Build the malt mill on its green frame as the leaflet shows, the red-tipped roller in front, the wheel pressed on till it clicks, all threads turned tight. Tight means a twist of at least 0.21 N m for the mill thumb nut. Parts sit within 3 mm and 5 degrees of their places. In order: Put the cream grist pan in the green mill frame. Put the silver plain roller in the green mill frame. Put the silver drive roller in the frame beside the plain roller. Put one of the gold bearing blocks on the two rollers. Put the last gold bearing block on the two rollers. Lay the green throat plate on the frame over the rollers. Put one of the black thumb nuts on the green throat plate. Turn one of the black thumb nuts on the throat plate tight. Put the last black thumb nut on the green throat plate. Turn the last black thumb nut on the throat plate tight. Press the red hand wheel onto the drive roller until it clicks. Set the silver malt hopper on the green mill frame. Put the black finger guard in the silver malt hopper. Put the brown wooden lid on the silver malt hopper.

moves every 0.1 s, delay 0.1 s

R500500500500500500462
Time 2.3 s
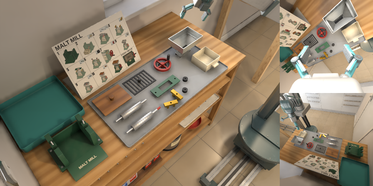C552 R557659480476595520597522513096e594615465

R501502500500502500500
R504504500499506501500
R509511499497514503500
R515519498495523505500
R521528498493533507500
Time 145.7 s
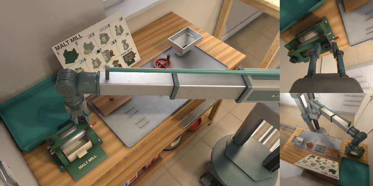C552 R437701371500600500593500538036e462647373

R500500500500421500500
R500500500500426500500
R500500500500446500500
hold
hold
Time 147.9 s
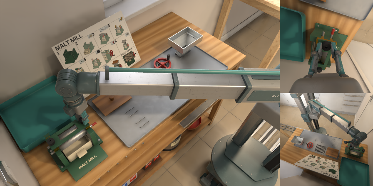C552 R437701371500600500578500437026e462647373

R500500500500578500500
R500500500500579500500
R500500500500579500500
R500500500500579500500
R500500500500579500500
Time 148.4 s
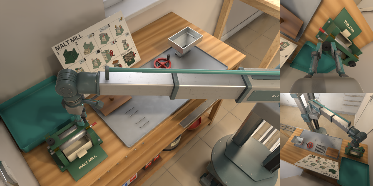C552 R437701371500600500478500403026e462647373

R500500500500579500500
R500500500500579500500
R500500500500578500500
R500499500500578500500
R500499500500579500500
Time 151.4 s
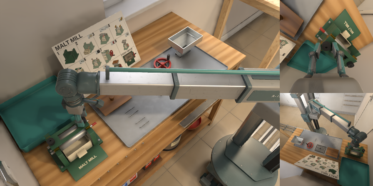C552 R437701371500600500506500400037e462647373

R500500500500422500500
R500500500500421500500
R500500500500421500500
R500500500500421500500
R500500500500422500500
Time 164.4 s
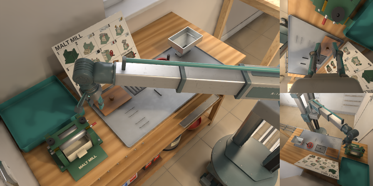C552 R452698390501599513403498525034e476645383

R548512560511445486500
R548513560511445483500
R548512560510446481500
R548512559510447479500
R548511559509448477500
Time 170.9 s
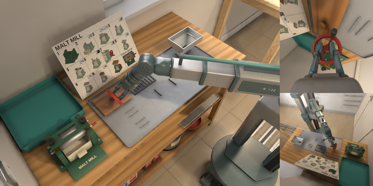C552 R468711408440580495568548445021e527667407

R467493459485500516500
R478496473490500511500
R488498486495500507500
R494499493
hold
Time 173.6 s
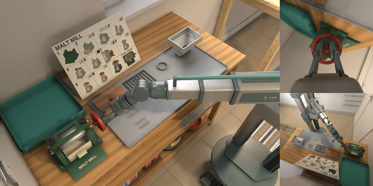C552 R454716380424562480557550434021e523679391

R495499496
R493500494
R492500492
R492500492
R492500493
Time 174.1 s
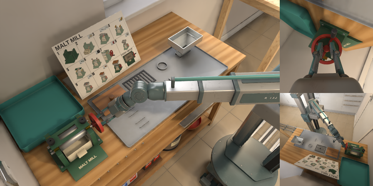C552 R452716378424562480557550434021e521679389

R493500494
R493500494
R493500494
hold
R493500494499500501500
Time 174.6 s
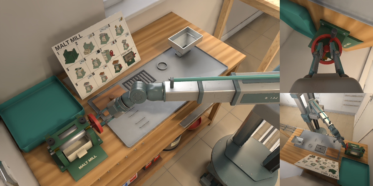C552 R452716378424562481557550435021e519679388

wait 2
R493500494
R494500495
R496500497
R498500498
R500500500
R502500501
R503500502
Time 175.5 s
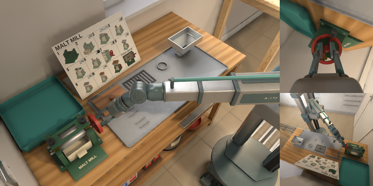C552 R452716378424562481557549434021e520679388

R503500502
hold
hold
hold
hold
R502500502500500500517
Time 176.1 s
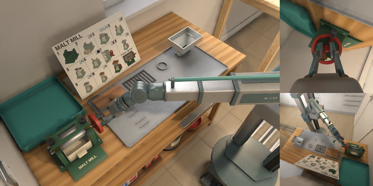C552 R452716378423561480557549434021e521680389

hold
hold
hold
hold
hold
hold
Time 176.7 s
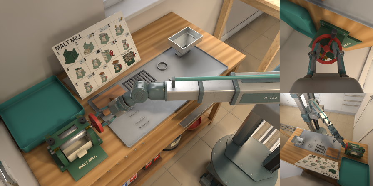C552 R453716379423561480557549434038e521680389

hold
R503498501
R507496504500501500500
R517492512497504498500
R527489521493508495500
R539487533485515491500
R547487544478521487500
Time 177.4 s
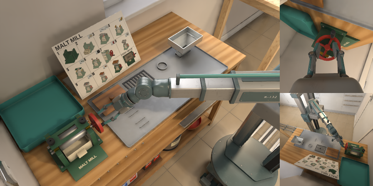C552 R459713383424563481554545429038e525677391

R552490552473528484500
R554492557470532482500
R554493558468534482500
R555493559468535482500
R555494559468535483500
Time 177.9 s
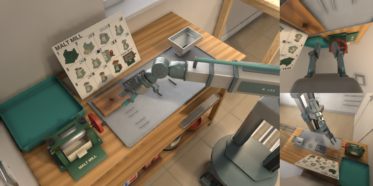C552 R480709404432572484524500403038e542670407

R555494560468536483500
R555494559468536483500
R554494560469537483500
R554493559469537483500
R554493559470537483500
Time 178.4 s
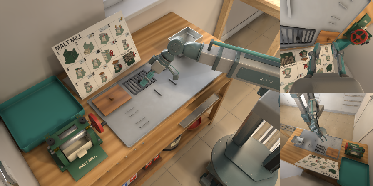C552 R504707429441579481470457415038e559664428

R555494559470537483500
R554494560470537484500
R554493560470537484500
R554493560470536484500
R554493559470536483500
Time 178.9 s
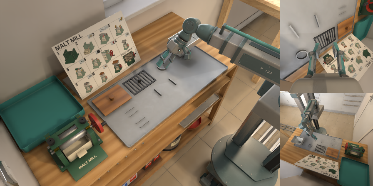C552 R527704453448581475425442468038e575660450

R554493560471536483500
R554493560471536483500
R554493560471536483500
R554493560471535483500
R554493559472534483500
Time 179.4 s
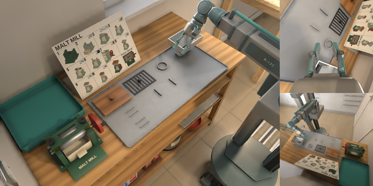C552 R550701477451580466414462533038e591658474

R550494556474532484500
R545494550477528485500
R533496538482521489500
R522497525488513492500
R511499513494507496500
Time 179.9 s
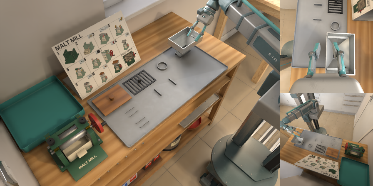C552 R569698497451577459431496572038e607657497

R505499506
hold
hold
R500500501500500500500
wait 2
R500504500500500500484
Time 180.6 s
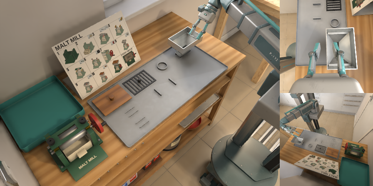C552 R571698499452577458434500575038e609657501

R500508500
R500517500
R500525500
R500530500
R500530500
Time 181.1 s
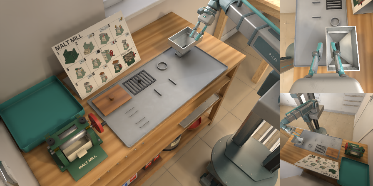C552 R571703499452577458434500575022e609661501

R500524500
R500516500
hold
hold
hold
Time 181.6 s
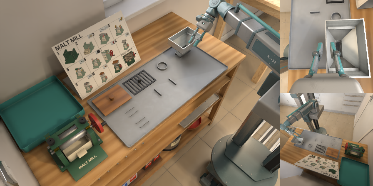C552 R571712499452577458434500575022e609669501

hold
R500500500500500500478
hold
hold
hold
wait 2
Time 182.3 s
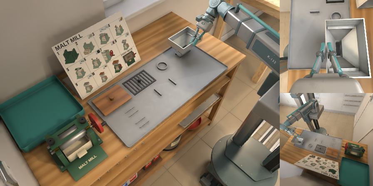C552 R571712499452577458434500575003e609669501

hold
hold
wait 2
R500496500
R498491498
R492481492
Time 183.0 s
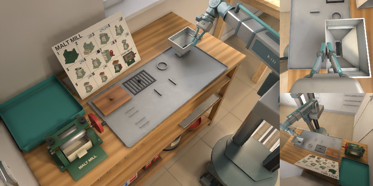C552 R571711499452577458434500575002e609669501

R483474484
R470471472
R458472461
R449477453
R444481448
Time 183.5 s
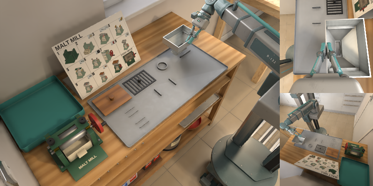C552 R560701490452577458434500575002e602661494

R442484445
R441485445
R441485445
R440485445
R440486445
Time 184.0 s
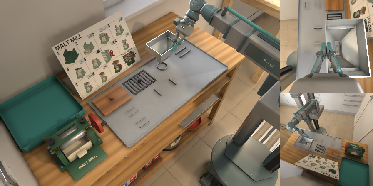C552 R536695468452577458434500575002e582655476

R440486444
R441485445
R441485445
R440485445
R440486445
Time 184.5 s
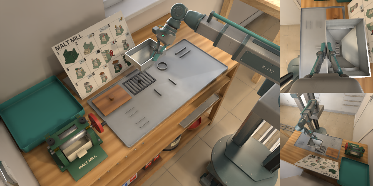C552 R511689445452577458434500575002e561650457

R440485445
R440485445
R440485445
R440485445
R441485445
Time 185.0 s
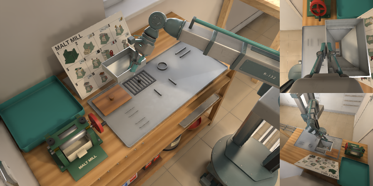C552 R485683423452577458434500575002e538645439

R441486445
R441486445
R440485445
R441485445
R441485445
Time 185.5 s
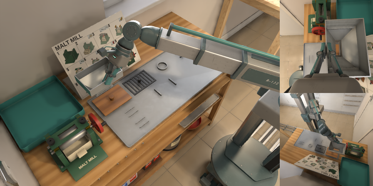C552 R460678400452577458434500575002e514639421

R441485445
R441485446
R445486449
R451488455
R464490466
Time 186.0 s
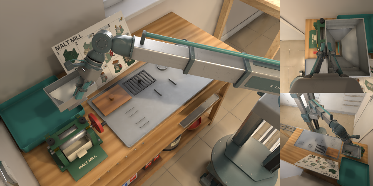C552 R436672378452577458434500575002e490634402

R477493477
R488496489
R495498495
hold
hold
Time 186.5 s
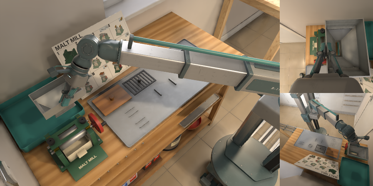C552 R427670371452577458434500575002e479631394

hold
R500499500
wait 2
R501500496
R503501491
R506503481501500501500
R509504471
R511505462501501501500
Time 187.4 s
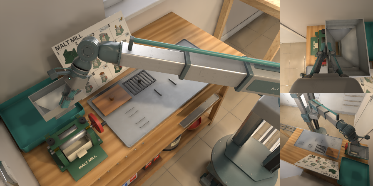C552 R428670368452577458434500575002e480632391

R512507457501501501500
R512508460
R510508466
R507508478
R504508487
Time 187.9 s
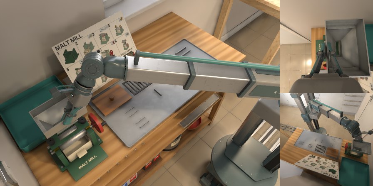C552 R432673352451577459435499576002e485635377

R502509495
R501510499
R500511500
R500511500
R500509500
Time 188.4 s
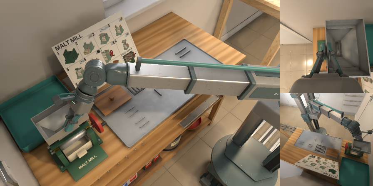C552 R433677349451577459435499576002e486638374

R501507500
hold
hold
hold
R500500500500500500516
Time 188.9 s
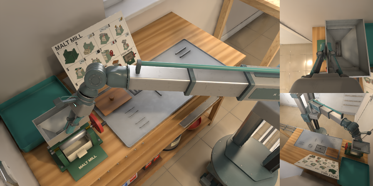C552 R433680349451577459435499576002e486641374

hold
hold
hold
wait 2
R501497501500500500508
R502492503
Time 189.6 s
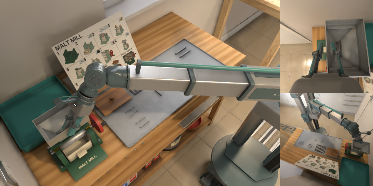C552 R433680349451577459435499576022e486641374

R506483509
R511476517500501500500
R519473530500502500500
R527476543500503500500
R533485555500503500500
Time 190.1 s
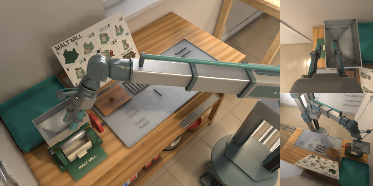C552 R436674354450577459436499576030e489635378

R537495563500503500500
R538508565500504500500
R538517565500504500500
R537525564499505500500
R537530564499505500500
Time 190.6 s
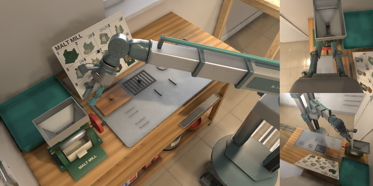C552 R451672378448576462439499580030e505634398

R536535562499505500500
R535537561500505500500
R535539560500505500500
R534540560500504500500
R534541559500504500500
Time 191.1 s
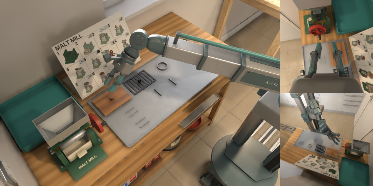C552 R467686404445576464445500584030e522647418

R534541559500504501500
R534541559500505501500
R535541559500505500500
R535541559500505500500
R534541558500504500500
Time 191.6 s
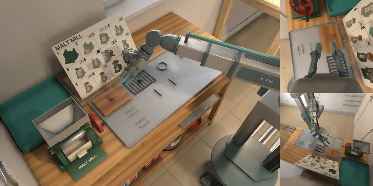C552 R481703428442575467450500587030e537662437

R532538555500504500500
R528534549500503500500
R521526536500503500500
R514517524
R507509512
